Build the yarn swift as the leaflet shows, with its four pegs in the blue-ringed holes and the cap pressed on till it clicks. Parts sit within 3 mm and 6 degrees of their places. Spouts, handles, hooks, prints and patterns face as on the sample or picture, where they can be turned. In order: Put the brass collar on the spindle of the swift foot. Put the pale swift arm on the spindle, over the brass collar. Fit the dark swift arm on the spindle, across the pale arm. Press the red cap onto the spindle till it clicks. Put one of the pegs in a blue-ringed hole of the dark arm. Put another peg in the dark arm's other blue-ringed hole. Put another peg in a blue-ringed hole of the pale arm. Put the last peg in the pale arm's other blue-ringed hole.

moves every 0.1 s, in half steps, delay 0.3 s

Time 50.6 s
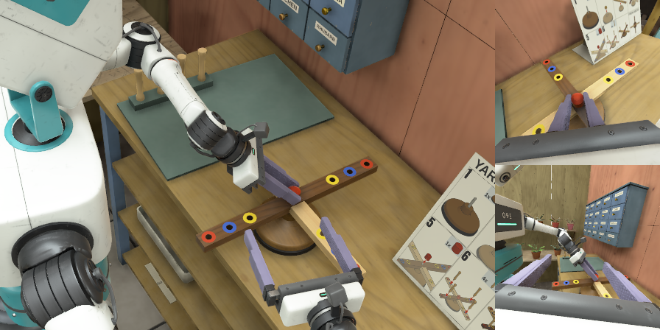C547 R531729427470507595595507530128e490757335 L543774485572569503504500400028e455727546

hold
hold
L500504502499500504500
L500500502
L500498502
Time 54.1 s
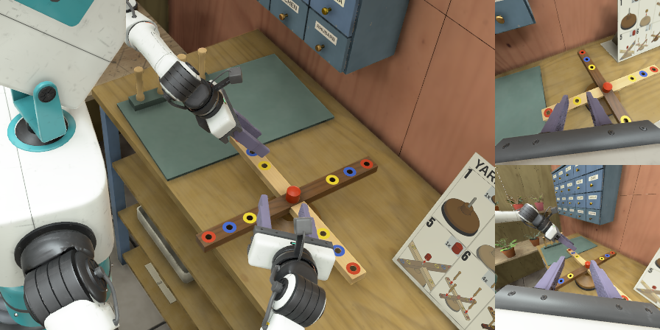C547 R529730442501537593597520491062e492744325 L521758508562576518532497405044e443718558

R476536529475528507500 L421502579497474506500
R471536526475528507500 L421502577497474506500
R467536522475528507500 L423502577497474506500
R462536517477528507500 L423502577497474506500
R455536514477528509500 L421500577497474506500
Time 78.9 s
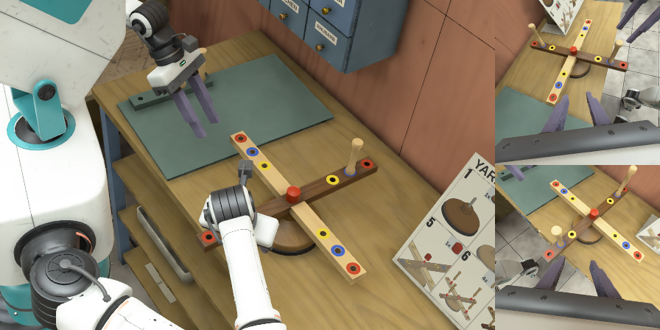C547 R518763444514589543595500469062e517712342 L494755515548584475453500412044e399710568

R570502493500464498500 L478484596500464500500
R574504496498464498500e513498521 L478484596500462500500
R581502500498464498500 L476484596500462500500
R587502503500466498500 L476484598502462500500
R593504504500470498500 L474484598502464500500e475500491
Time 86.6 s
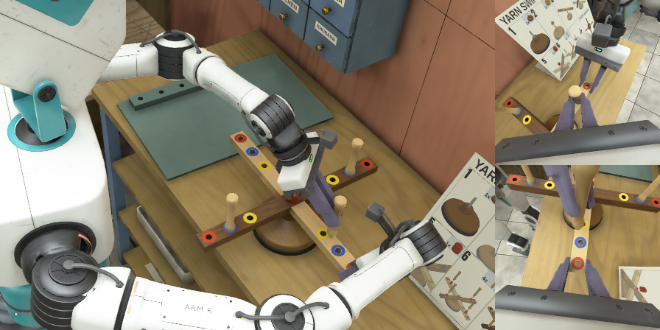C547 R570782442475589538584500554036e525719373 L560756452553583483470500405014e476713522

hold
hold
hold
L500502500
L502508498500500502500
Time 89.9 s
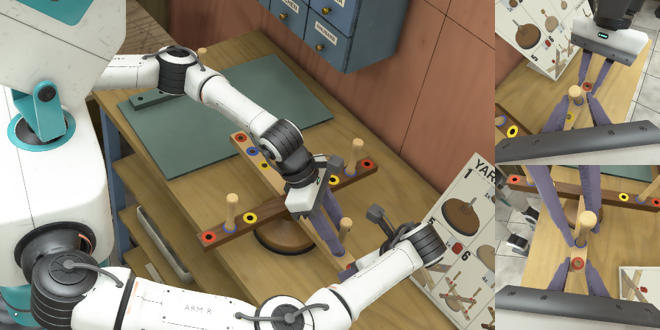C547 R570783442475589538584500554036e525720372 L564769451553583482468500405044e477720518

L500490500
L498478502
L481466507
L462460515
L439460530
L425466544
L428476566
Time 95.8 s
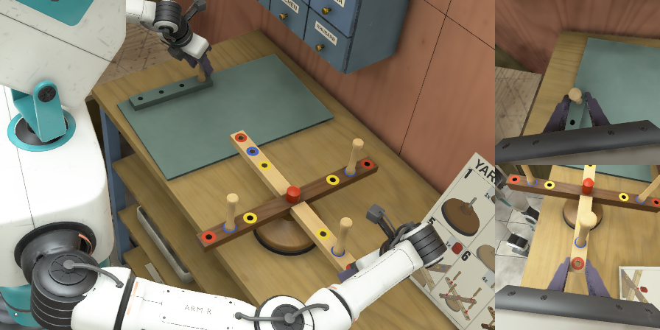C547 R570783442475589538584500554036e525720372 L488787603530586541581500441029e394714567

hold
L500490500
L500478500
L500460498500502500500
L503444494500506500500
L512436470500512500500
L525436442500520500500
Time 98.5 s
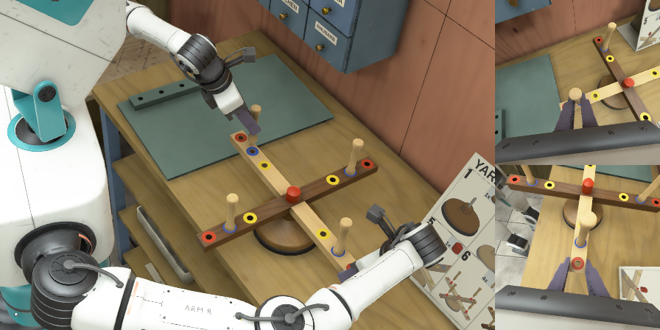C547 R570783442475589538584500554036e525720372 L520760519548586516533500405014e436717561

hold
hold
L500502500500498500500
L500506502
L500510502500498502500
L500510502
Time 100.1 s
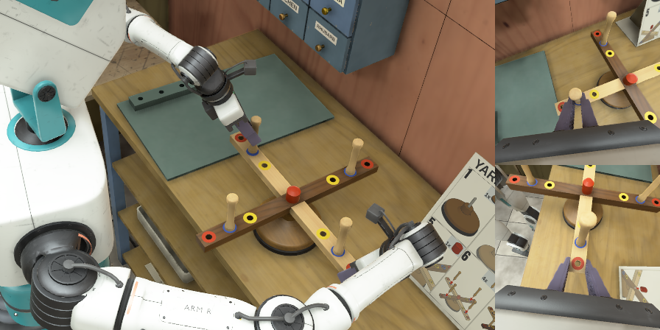C547 R570783442475589538584500554036e525720372 L521767518547587516532500405014e436720561

L500518500
R502502500500500500500 L502502500500500500500
L502500500500500502500
hold
hold
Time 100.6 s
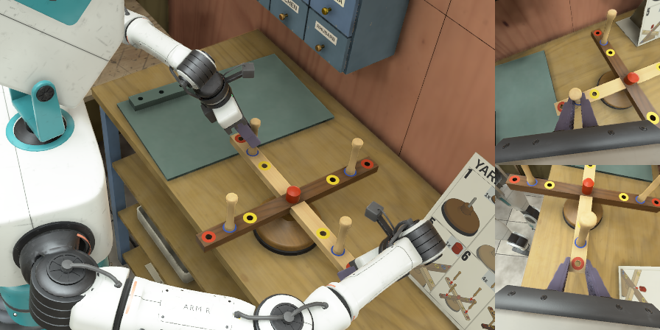C547 R569782442476590537584500554036e525719373 L520768519549586516532500405014e436721561

hold
hold
R502502500500500500526 L500502500500500500530
hold
hold
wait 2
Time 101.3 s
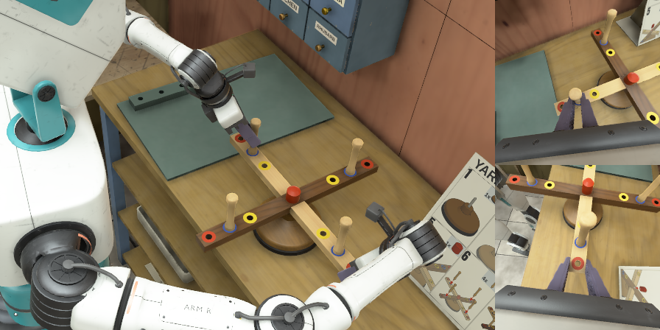C547 R570782442476589538584500554036e525719373 L521768518548586516532500405014e436720561

hold
R500490500 L500492500
R500476500 L500482500
R502456498 L500466500
R507440489 L498452500
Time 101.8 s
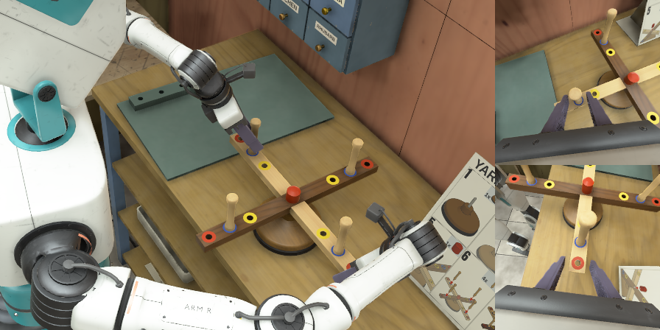C547 R570782442476589538584500554062e525720373 L521769518548586516532500405044e436721561

R518432471 L494436499
R530436454 L489422495
R532456449 L476418489
R527480456 L462426485
R517498474 L445454481
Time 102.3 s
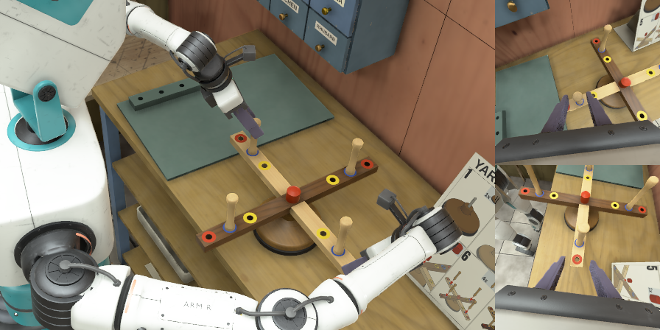C547 R573768437476589538584500554062e526714371 L520756518548586516532500405044e437716561

R509508489 L439482478
L447502483
L462512487
R500502500 L479514493
L494510497
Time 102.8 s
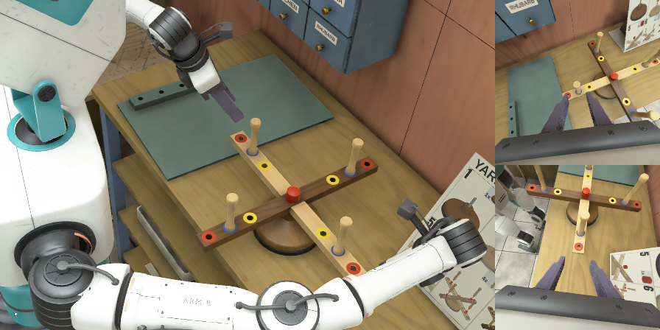C547 R578765429476589538584500554062e526710372 L507742514548586517532500405044e436709562

L500506498
hold
hold
hold
hold
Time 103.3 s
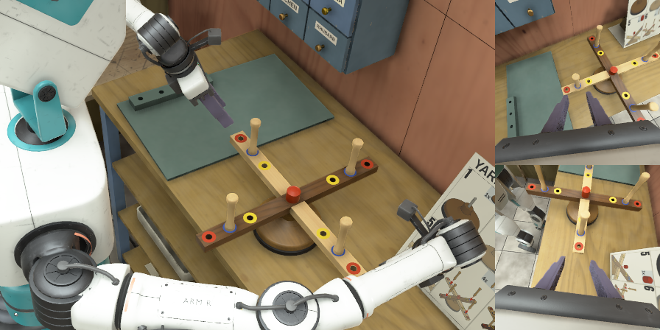C547 R578765429476589538584500554062e526710372 L503745512548586517533500405044e434710563

hold
hold
hold
hold
hold
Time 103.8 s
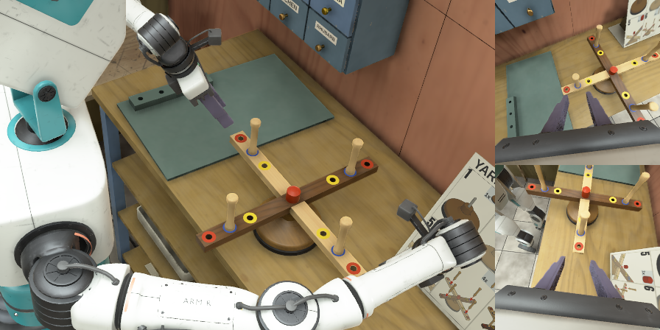C547 R578765429476589538584500554062e526710372 L503745512548586517532500405044e434710563

hold
hold
hold
hold
hold
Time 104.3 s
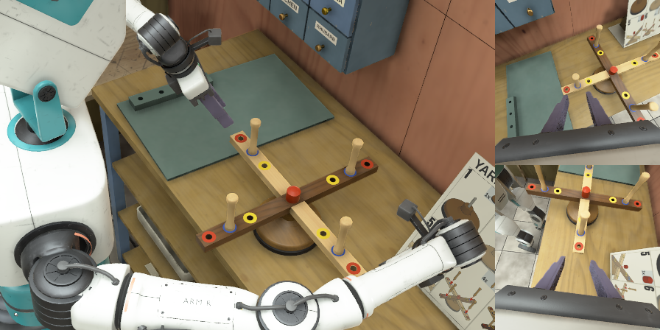C547 R578765429476589538584500554062e526710372 L503745512548586517532500405044e434710563

done
